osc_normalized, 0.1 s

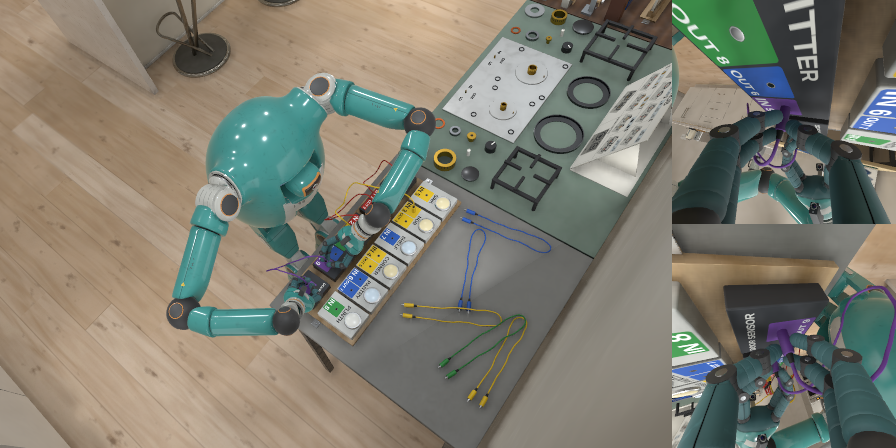R 345 -238 52, -36 61 -70, -93 -25 26, 4, tips 0 -10 144, 12 14 147, -12 6 145. L 345 -141 54, -38 -65 -66, 92 -33 -20, 4, tips 0 10 144, 12 -9 146, -12 -12 147. Base. Camera 920 -509 1475, -39 30 -87, 77 62 -13

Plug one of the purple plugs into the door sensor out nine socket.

[-0.001, 0.002, -0.001, 0.000, 0.000, 0.000, 0.23, 0.000, -0.028, 0.002, 0.000, 0.030, 0.000, 0.000, 0.025, -0.002, 0.000, 0.000, 0.000, 0.000, 0.000, 0.000, 0.56, 0.000, 0.023, 0.003, 0.000, -0.023, 0.001, 0.000, -0.016, 0.000, 0.000, 0.000, 0.000]
